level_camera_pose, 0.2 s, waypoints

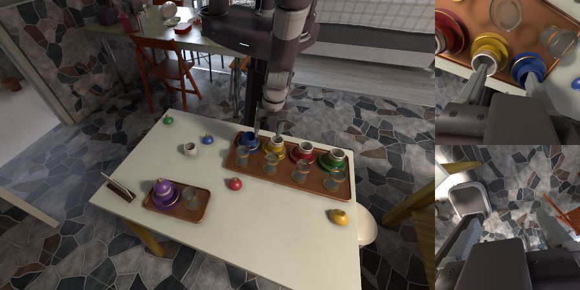R -382 334 1054, 0 100 0, -69 0 72, 94. L 161 521 523, 0 100 0, -100 0 9, 66. Base. Camera 1433, -3 74 67, 100 4 0
R405583514500600500431500572094 L540630381500600500400500509066 B500500500

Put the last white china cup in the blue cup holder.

R404584514500600500431500572094 L527629381501600501403500524066
